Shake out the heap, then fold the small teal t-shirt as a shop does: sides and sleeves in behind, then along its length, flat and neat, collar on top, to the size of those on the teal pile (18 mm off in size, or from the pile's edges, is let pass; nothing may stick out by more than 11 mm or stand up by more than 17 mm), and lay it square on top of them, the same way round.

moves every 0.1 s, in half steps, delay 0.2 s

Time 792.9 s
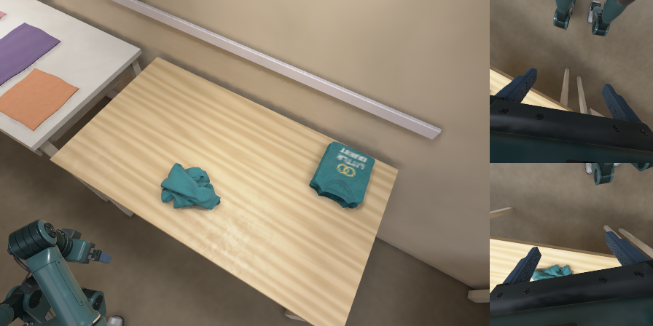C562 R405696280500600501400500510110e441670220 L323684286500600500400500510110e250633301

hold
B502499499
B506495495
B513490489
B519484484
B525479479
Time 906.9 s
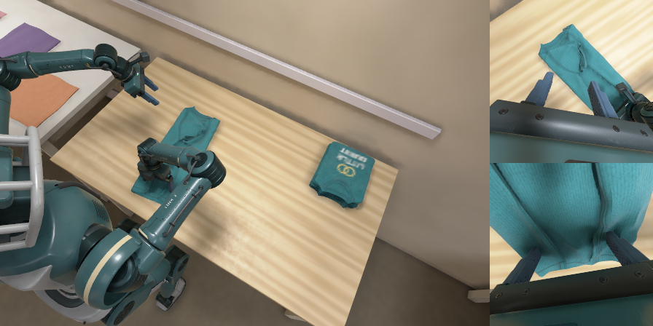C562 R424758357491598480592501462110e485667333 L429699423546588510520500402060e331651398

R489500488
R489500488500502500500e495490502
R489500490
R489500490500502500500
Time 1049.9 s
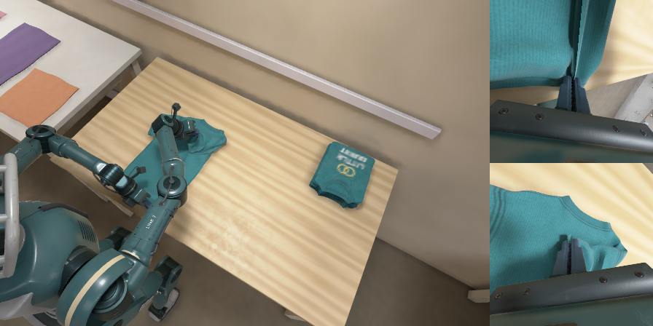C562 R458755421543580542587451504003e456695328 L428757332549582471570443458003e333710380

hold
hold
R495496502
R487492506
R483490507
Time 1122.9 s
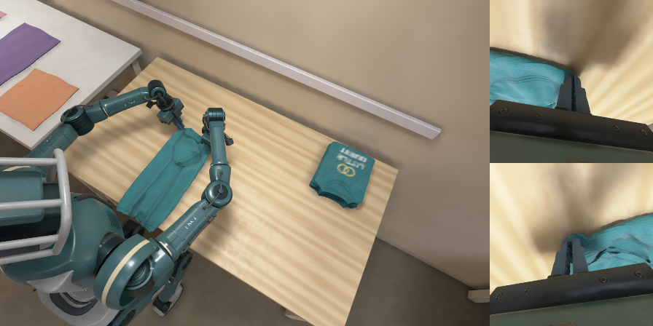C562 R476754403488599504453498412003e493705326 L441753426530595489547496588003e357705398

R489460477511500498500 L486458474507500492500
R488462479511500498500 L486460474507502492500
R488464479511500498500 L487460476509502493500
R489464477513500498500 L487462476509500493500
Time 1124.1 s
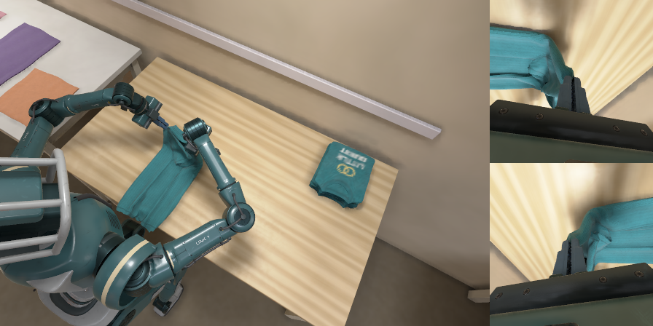C562 R467729387493594532455526415003e508701308 L431727409545589506545471585003e334699400

R482466468511500498500 L480464465506500494500
R482468468511498498500 L480468465506500494500
R483470469510498497500 L482470466508502494500
R483470469510498497500 L482470468508502494500
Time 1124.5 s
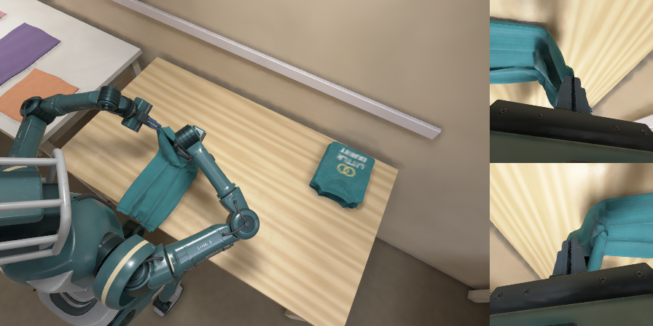C562 R463721380494591541455535417003e511699304 L428719401549586512544464583003e329696400

R483470469511498498500 L480470465506500494500
R483470469511498498500 L481470464506500496500
R483474469510500497500 L482474466508502496500
R483476469510500497500 L483476469508502494500
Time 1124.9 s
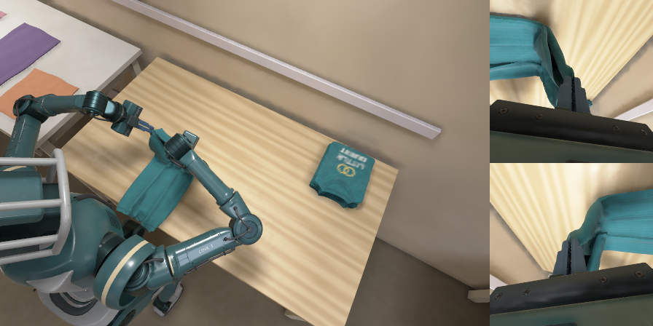C562 R460714373496588548457542420003e513697301 L423712394553583516542457580003e326694399

R483476471510498497500 L482476468508500494500
R483476471510498497500 L480476465506500494500
R482480466510500497500 L479480463506500494500
R481486464510500497500 L479486463508502496500
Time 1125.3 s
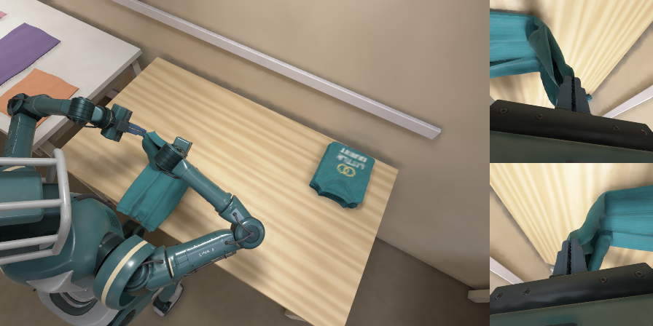C562 R456709367497584554459548423003e514694299 L420707387556580521541451577003e323691399

R487492476 L488492474
hold
hold
hold
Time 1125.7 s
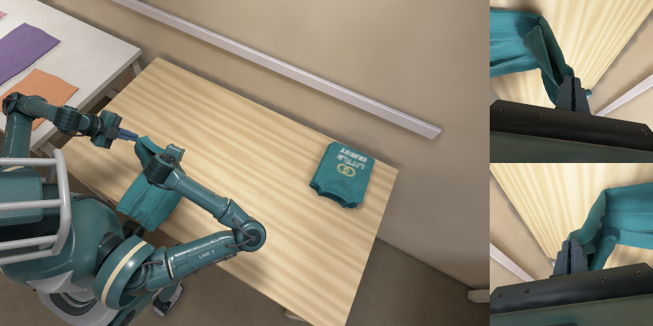C562 R453707361498581558460553425003e514693297 L416704381559578523540447575003e322690398

L500500500501500498500
hold
hold
hold
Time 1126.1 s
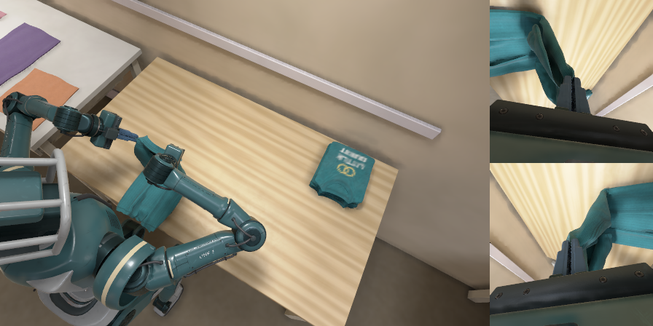C562 R453707361498581558460553425003e514693297 L417704381559577523540447575003e322690398

hold
hold
hold
hold
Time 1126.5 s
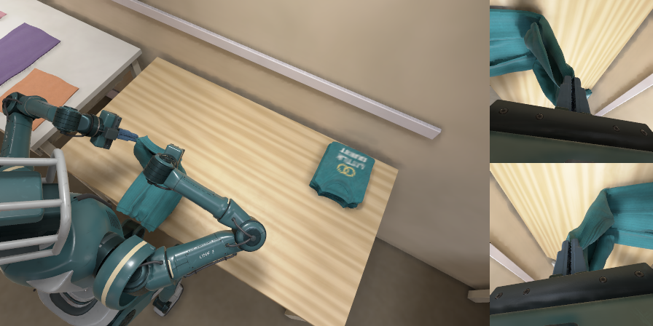C562 R453707361498581558460553425003e514693297 L417704381559577523540447575003e322690398

hold
hold
hold
hold
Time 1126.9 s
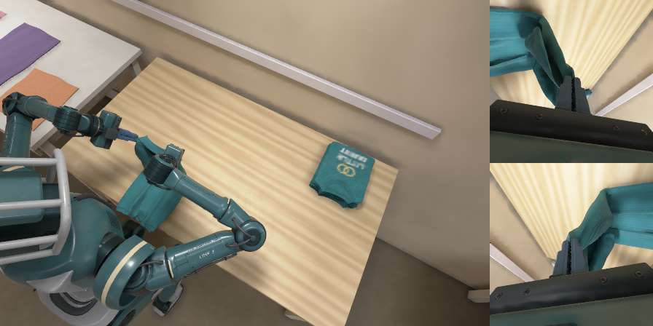C562 R453707361498581558460553425003e514693297 L416704381559577523540447575003e322690398

hold
hold
hold
hold
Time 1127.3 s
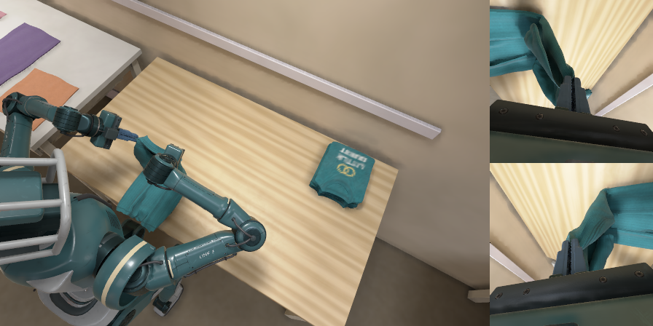C562 R453707361498581558460553425003e514693297 L417704381559577523540447575003e322690398

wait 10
R501500503 L501500503 B498500500
R504500508 L504500508 B496500500
R505500510 L505500510 B494500500
R505498515 L506500513 B492499500
R507500517 L509500518 B490499500
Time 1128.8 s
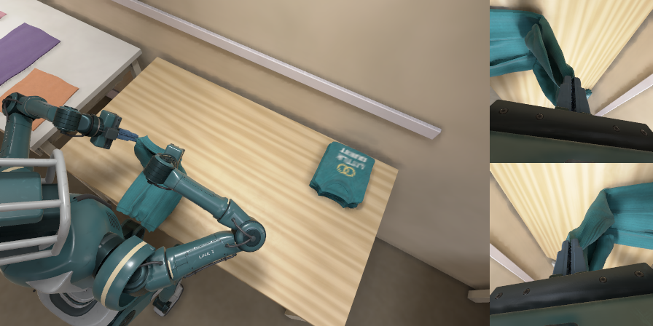C562 R453707361498581558460553425003e514694296 L416704381559577523540447575003e321690397

R510500520 L510498520 B489499500
R511500523 L509498522 B488499500
R512500526 L512500526e500498500 B486499500
R512500526 L512500526 B485499500
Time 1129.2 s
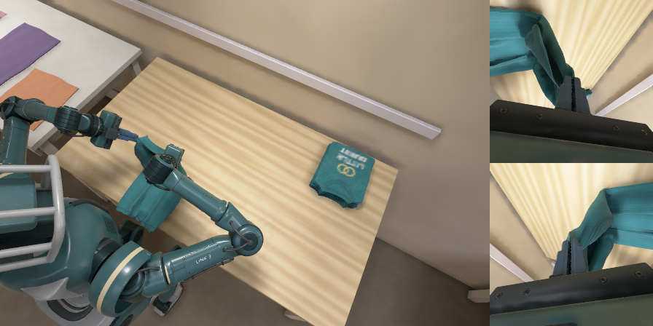C562 R453707361498581558460553425003e511694293 L417704381559577523540447575003e320691393

R512498526 L512498527 B484499500
R512500527 L513500530 B484499500
R513500528 L513500528 B484499500
R513500528 L513500528 B485499500
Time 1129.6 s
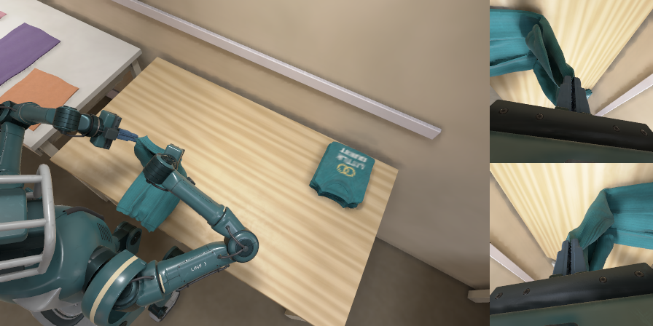C562 R453707361498581558460553425003e508695289 L416704381559577523540447575003e318691387

R512500527 L512500527 B485499500
R510500525 L512500526 B486499500
R509500522 L509498522 B487499500
R510500520 L510500520 B488499500
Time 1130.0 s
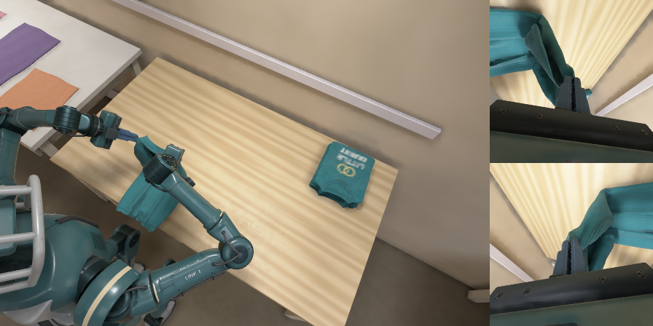C562 R453707361498581558460553425003e504695285 L416704381559577523540447575003e317692382

R509500518 L509500518 B490499500
R508500513 L505500515 B492499500
R507500511 L505500510 B494499500
R502500507 L504500508 B496500500
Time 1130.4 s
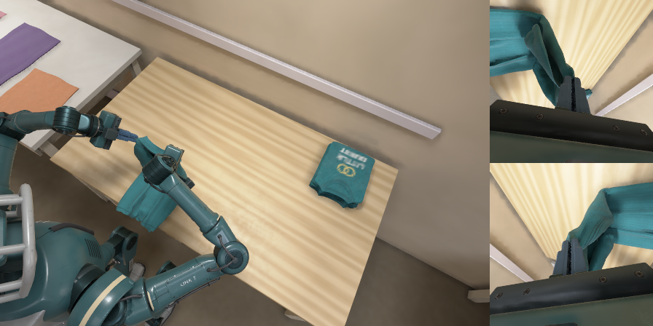C562 R453707360498581558460553425003e502695282 L416704380559577523540447575003e316692378

hold
hold
R502500501
hold
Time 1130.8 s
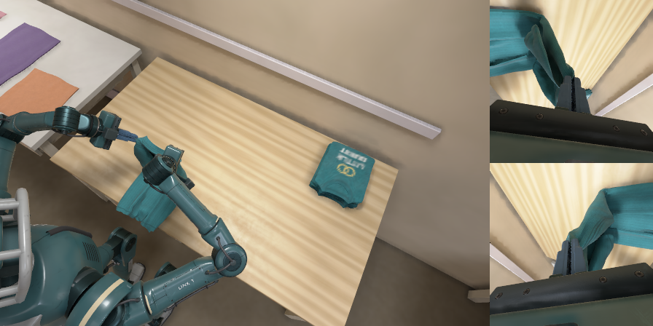C562 R453707360498581559460553425003e501695281 L416704380559577523540447575003e316692377

hold
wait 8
R501500503 L501500503 B499500500
R502500505 L502500505 B498500500
R502500507 L504500506 B496500500
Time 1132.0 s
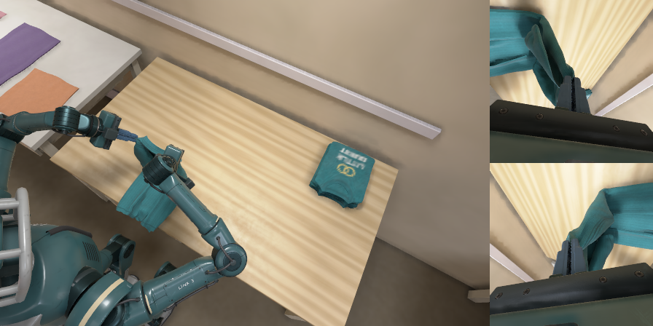C562 R453707361498581558460553425003e501695281 L416704381559577523540447575003e316692377

R504500508 L506500508 B495500500
R505500510 L505500510 B494500500
R506500513 L506500513 B493500500
R507500515 L507500515 B492500500
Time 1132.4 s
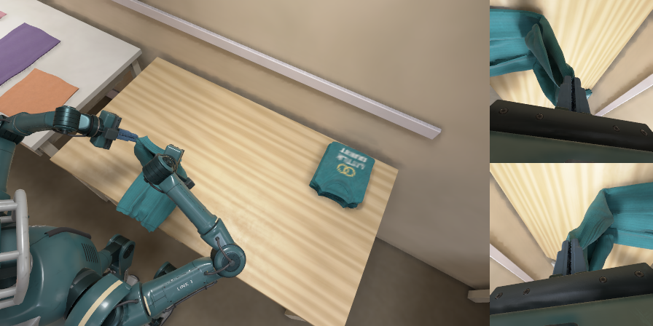C562 R453707361498581558460553425003e500695280 L416704381559577523540447575003e316692375

R509498516 L509500518 B490499500
R510498519 L510500519 B489499500
R510500519 L510498519 B489500500
R511500523 L512498521 B488500500
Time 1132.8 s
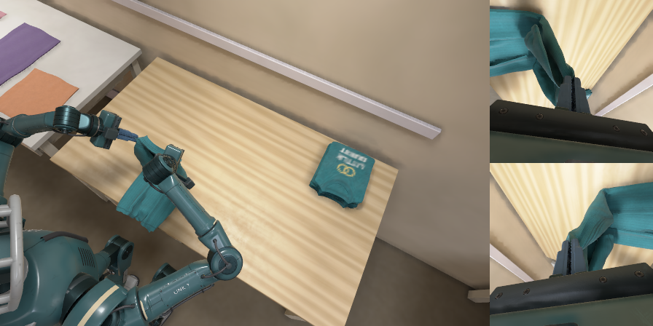C562 R453707361498581558460553425003e497695278 L416704381559577523540447575003e316693372

R510500525 L510500525 B487500500
R513498524500500500500 L512500526 B486500500
R515498524 L514500526 B485500500
R513500528 L514500526 B485499500
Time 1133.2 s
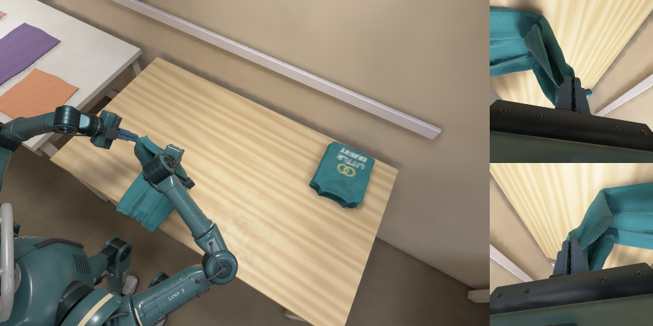C562 R453707361498581558460553425003e494695275 L416704381559577523540447575003e315693367

R513500528 L514498526 B484499500
R515500529 L515498529 B484499500
R515500529 L515500531 B483500500
R513500528 L515500531 B483500500
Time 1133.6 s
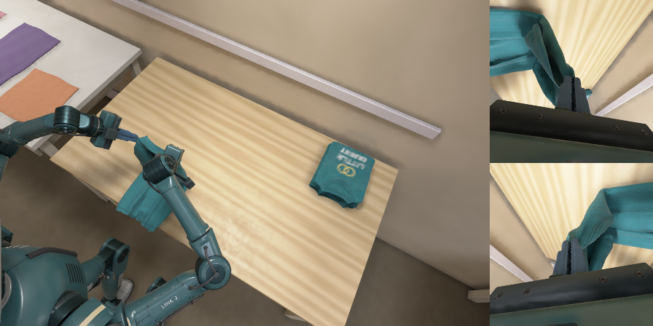C562 R453707361498581558460553425003e489695272 L416704381559578523540447575003e316693362

R515500529 L515500531 B483500500
R515498529 L517498531 B483499500
R515500531 L517498531 B483499500
R515500531 L517498529 B483500499
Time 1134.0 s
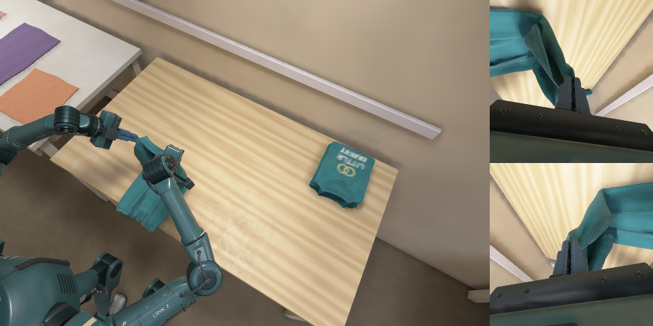C562 R453707361498581558460553425003e484694268 L416704381559578523540447575003e317693355

R515500531 L515500531 B483500499
R515500529 L515500531 B483500500
R515500529 L515500529 B483499500
R515500529 L514500526 B484499500
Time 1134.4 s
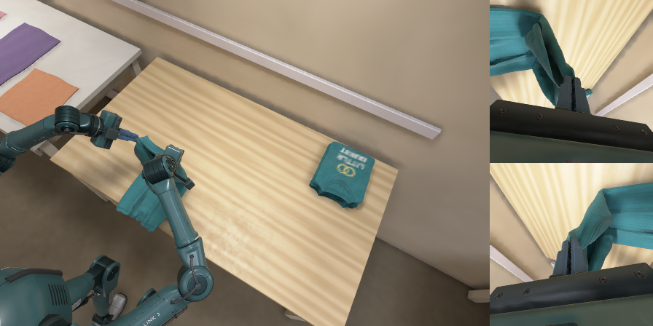C562 R453707361499581558460553425003e478694265 L416704381559578523540447575003e318692349

R514500526 L513500528 B485499500
R512500526 L514500526 B485500500
R512498526500500500500 L512500526 B486500500
R511498523 L511500523 B486500500
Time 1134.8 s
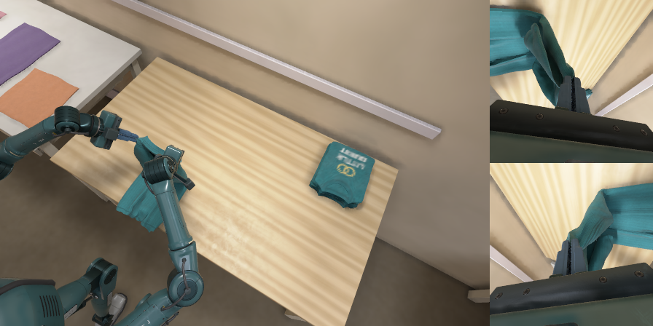C562 R453707360499581558460553425003e472692263 L417704381559578523540447575003e320691343

R512500521 L511500523 B487500500
R510502519 L512498519 B488500500
R510500519 L510498519 B490499500
R509500518 L509500518 B491499500
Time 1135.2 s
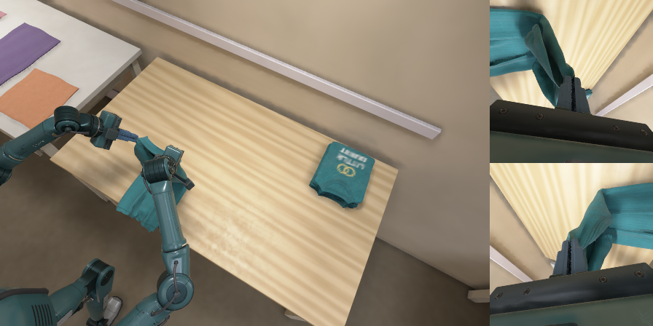C562 R453707360499581558460553425003e466691261 L416704380559577523540447575003e321690337

R507500515 L509500516 B491500500
R506498513 L506500513 B492500500
R504498512 L505500510 B494500500
R505500510 L506500508 B495500500
